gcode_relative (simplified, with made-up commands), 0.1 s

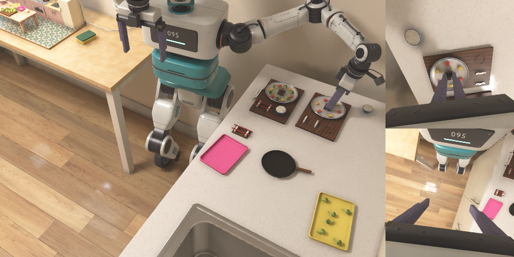R 373 4 278, 0 0 -100, 0 100 0, 128. L 97 638 42, -3 -20 -98, 99 -16 0, 16. Base. Camera 1239 559 991, -63 -27 -73, -40 92 0

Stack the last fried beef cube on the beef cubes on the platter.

T2 G91 G1 X-0.4 Y-0.2 Z2.5 A0.0 B0.0 C0.0 S27.4
